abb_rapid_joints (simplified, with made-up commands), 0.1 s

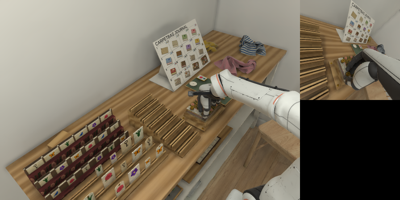R joints 32 -16 128 -29 39 19, 444 -268 884, -1 0 -100, 65 -76 -1, 21, tips 21 45 177, 34 88 178, 9 88 178, -14 58 94, -30 56 84. Torso joints 326. Base. Camera 92 474 1634, 52 -56 -65, -75 -66 -3
MoveAbsJ [32.5,-15.5,128.0,-28.8,39.4,19.1], v10, fine, tool0;
g_MoveTo 21.2;
Set_thumb [21.4,45.4,176.8];
Set_index [33.6,87.9,177.9];
Set_middle [9.0,87.8,178.0];
Set_ring [-13.9,57.6,93.9];
Set_little [-29.9,55.6,84.4];
Set_torso [325.7];
Set_base [0.0,0.0,0.0];

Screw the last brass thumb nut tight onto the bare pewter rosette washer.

MoveAbsJ [36.7,-16.0,128.4,-12.8,35.7,-3.4], v800, fine, tool0;
g_MoveTo 21.3;
Set_thumb [21.4,44.7,176.5];
Set_index [33.7,88.7,177.9];
Set_middle [9.0,87.7,177.9];
Set_ring [-13.9,57.5,93.4];
Set_little [-29.5,55.6,84.5];
Set_base [0.1,0.0,0.0];
